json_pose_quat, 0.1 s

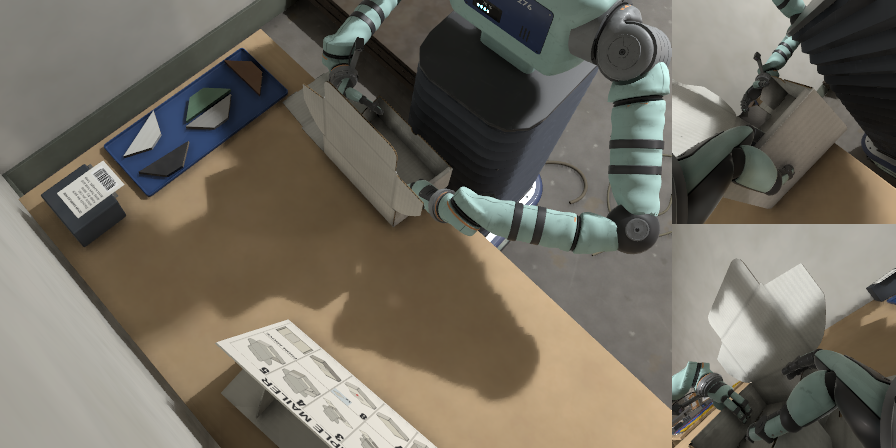R 337 -121 879, 5 100 -4, 99 -4 9, 71, tips 17 -1 105, 18 82 106, 7 82 105. L 385 83 834, 1 -8 -100, 12 99 -8, 3, tips 14 -42 100, 18 -57 104, 3 -58 104. Base. Camera 978 390 2194, -30 -27 -92, -69 73 1
{"right": {"position": [0.337, -0.121, 0.879], "rotation": [0.454, -0.499, -0.522, -0.523], "gripper": 0.071, "thumb": [0.017, -0.001, 0.105], "index": [0.018, 0.082, 0.106], "middle": [0.007, 0.082, 0.105]}, "left": {"position": [0.385, 0.083, 0.834], "rotation": [0.006, 0.062, 0.997, -0.040], "gripper": 0.003, "thumb": [0.014, -0.042, 0.100], "index": [0.018, -0.057, 0.104], "middle": [0.003, -0.058, 0.104]}, "base": [0.000, 0.000, 0.000]}

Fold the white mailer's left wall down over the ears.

{"right": {"position": [0.337, -0.122, 0.875], "rotation": [0.460, -0.499, -0.517, -0.522], "gripper": 0.073, "thumb": [0.012, -0.004, 0.105], "index": [0.018, 0.082, 0.105], "middle": [0.003, 0.083, 0.105]}, "left": {"position": [0.384, 0.082, 0.823], "rotation": [0.081, 0.061, 0.994, -0.036], "gripper": 0.000, "thumb": [0.015, -0.055, 0.093], "index": [0.017, -0.045, 0.101], "middle": [0.004, -0.053, 0.102]}}
